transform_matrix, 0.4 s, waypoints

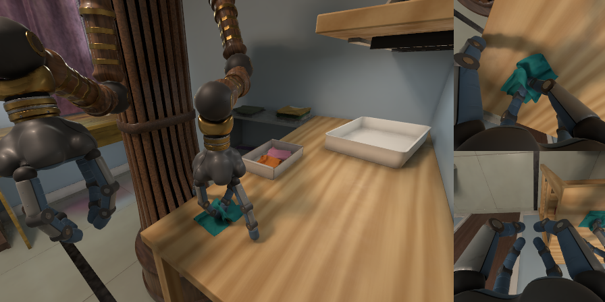R 450 -499 934, 27 0 -96, 67 71 19, 32, tips 0 -26 179, 26 0 179, 0 26 179, -26 0 179. L 510 -227 820, 0 0 -100, 12 99 0, 0, tips 0 6 180, 116 0 177, 0 -13 180, -116 0 177. Base. Camera 825 -540 1178, -62 68 -40, 75 66 -4
right matrix: -0.689 0.675 0.265 0.450 0.700 0.714 0.001 -0.499 -0.189 0.186 -0.964 0.934; gripper: 0.032; thumb: 0.000 -0.026 0.179; index: 0.026 0.000 0.179; middle: 0.000 0.026 0.179; ring: -0.026 0.000 0.179
left matrix: -0.993 0.122 -0.001 0.510 0.122 0.993 -0.001 -0.227 0.001 -0.001 -1.000 0.820; gripper: 0.000; thumb: 0.000 0.006 0.180; index: 0.116 0.000 0.177; middle: 0.000 -0.013 0.180; ring: -0.116 0.000 0.177
base: 0.000 0.000 0.000

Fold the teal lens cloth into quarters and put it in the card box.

right matrix: -0.689 0.675 0.265 0.450 0.700 0.714 0.001 -0.500 -0.188 0.186 -0.964 0.933
left matrix: -0.994 0.113 -0.002 0.508 0.113 0.994 0.000 -0.227 0.002 0.000 -1.000 0.830; thumb: 0.000 -0.009 0.171; index: 0.116 0.000 0.176; middle: 0.000 0.009 0.167; ring: -0.115 0.000 0.177
